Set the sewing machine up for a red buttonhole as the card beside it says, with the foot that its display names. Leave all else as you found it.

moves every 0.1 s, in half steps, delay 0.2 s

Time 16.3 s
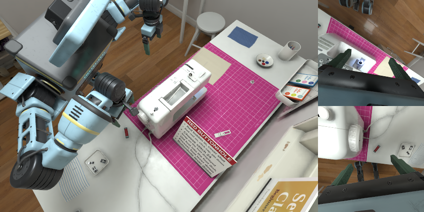C565 R460664317499600500457499410110e414622257 L491652400500600500544500590110e498617475

hold
B500501499
B500505496
B499509493
B499514489
B499519485
B499523482
B499526480
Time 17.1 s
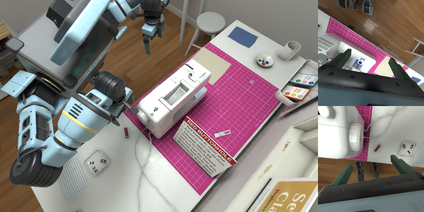C565 R460664319499600500455500411110e412622260 L492652401500600500546500589110e501617476

B498529477
B498532474
B498534472
B499536471
B499537471
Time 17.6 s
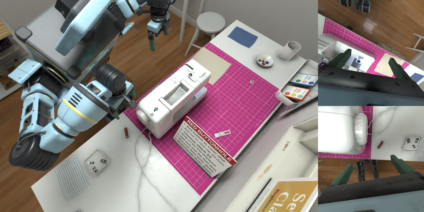C565 R460664325499600500449500414110e408622271 L498652405500600500552500586110e514617479

B498538471
B498538470
B498536470
B499535472
B499533474
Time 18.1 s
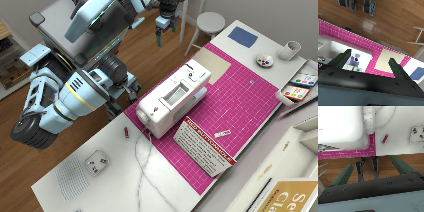C565 R461664336499600500440500420110e403622288 L507652410500600500561500579110e531617483

B499531475
B498528477
B498525480
B499521483
B499517487
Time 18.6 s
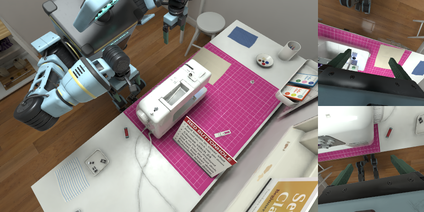C565 R463664345499600500431499427110e400622302 L517652415500600500569500572110e547617483

B499513490
B499508494
hold
hold
hold
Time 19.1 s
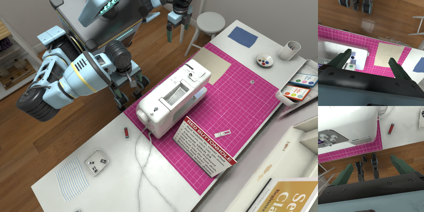C565 R464664349499600500428499431110e399622309 L521652416500600500573500569110e554617484

hold
hold
hold
hold
R493486470503498498460
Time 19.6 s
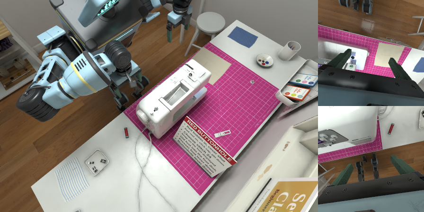C565 R464664349499600500428499431110e399622309 L521652416500600500573500569110e554617484

R487470437505498496460
R484462407506498495460
R486464390506500495460
R492472380505502496460e462508496
R498480376503506498473e479504499
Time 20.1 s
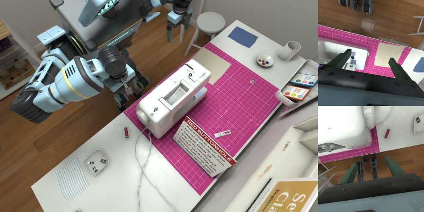C565 R461658338502600503429504430073e391624308 L521652416500600500573500569110e554617484

R505490375500508500500e498494501
R512498375498510501500e515486503
R517504374497512502500e531486504
R518510373495514504500
R518514378492514506500
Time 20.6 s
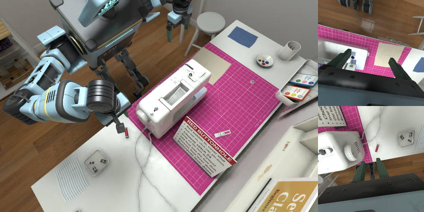C565 R462654305504600507425507434031e387624308 L521652416500600500573500569110e554617484

R515516385492514506500
R514512406494510505500
R509508433495508504500
R506504465
R503502488496502501500
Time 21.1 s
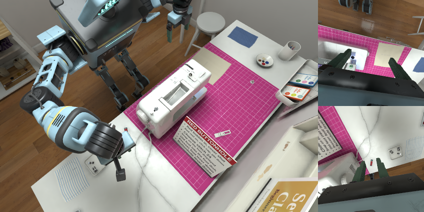C565 R466657274500600504418502443031e402624310 L521652416500600500573500569110e554617484

R503500498
hold
hold
hold
hold
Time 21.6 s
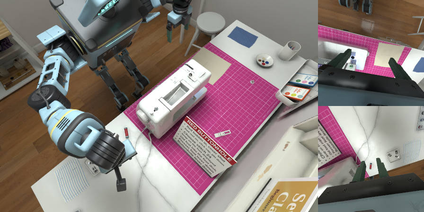C565 R467657269499600502417500445031e406624311 L521652416500600500573500569110e554617484

R478520484492504496500
R452542466482506493500
R428560449474510489500
R419568441470512487500
R415572439469512486500
